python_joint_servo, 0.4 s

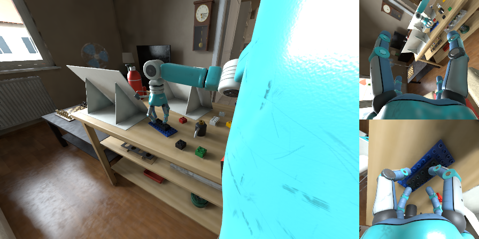R joints 24 48 -15 85 52 -97 119, 450 -453 59, 0 1 -100, -26 -96 -1, 48, tips 0 -31 123, 34 0 123, 0 31 123, -34 0 123. L joints 26 48 17 101 -60 92 -150, 421 310 407, 13 -96 -26, -96 -7 -26, 126, tips 0 73 123, 73 0 123, 0 -73 123, -73 0 123. Torso joints 481. Base. Head -60 30. Camera 122 -78 338, 44 -75 -50, -86 -51 0
right.servo_j([0.416, 0.841, -0.268, 1.481, 0.914, -1.689, 2.070])
right.gripper.move(0.048)
right.move_thumb(0.000, -0.031, 0.123)
right.move_index(0.034, 0.000, 0.123)
right.move_middle(0.000, 0.031, 0.123)
right.move_ring(-0.034, 0.000, 0.123)
left.servo_j([0.459, 0.844, 0.304, 1.755, -1.042, 1.602, -2.615])
left.gripper.move(0.126)
left.move_thumb(0.000, 0.073, 0.123)
left.move_index(0.073, 0.000, 0.123)
left.move_middle(0.000, -0.073, 0.123)
left.move_ring(-0.073, 0.000, 0.123)
torso.move(0.481)
base.move(0.000, 0.000, 0.000)
head.move(-1.041, 0.528)

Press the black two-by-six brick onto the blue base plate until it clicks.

right.servo_j([0.397, 0.829, -0.276, 1.414, 0.895, -1.625, 2.020])
right.move_ring(-0.034, 0.000, 0.124)
left.servo_j([0.460, 0.843, 0.302, 1.756, -1.043, 1.601, -2.614])
head.move(-1.040, 0.528)
